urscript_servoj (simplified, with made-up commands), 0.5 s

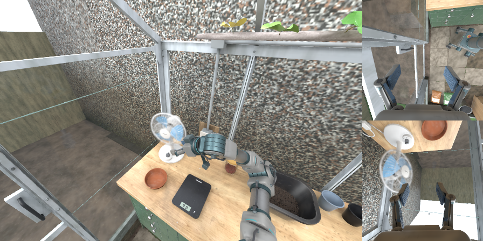R joints 76 67 -30 132 -103 93 38, 448 -283 379, 77 17 -61, -27 96 -8, 64. L joints 151 -13 129 66 46 93 -104, 523 319 487, 26 -12 -96, -91 -37 -20, 96. Torso joints 408. Base. Head -33 33. Camera 72 -51 821, 70 -46 -55, -55 -84 0
right: servoj([1.3238, 1.1672, -0.5254, 2.3009, -1.8019, 1.6155, 0.6574])
right: rq_move(85)
left: servoj([2.6431, -0.2354, 2.2596, 1.1597, 0.8100, 1.6228, -1.8194])
left: rq_move(0)
set_torso([0.408])
set_base([0.000, 0.000, 0.0000])
set_head([-0.5779, 0.5804])

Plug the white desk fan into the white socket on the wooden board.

right: servoj([0.9827, 1.3751, -0.5500, 2.2011, -1.9360, 1.2356, 0.5049])
left: servoj([2.6421, -0.2334, 2.2591, 1.1590, 0.8097, 1.6223, -1.8204])
set_base([0.000, 0.000, -0.0003])
set_head([-0.5754, 0.5804])
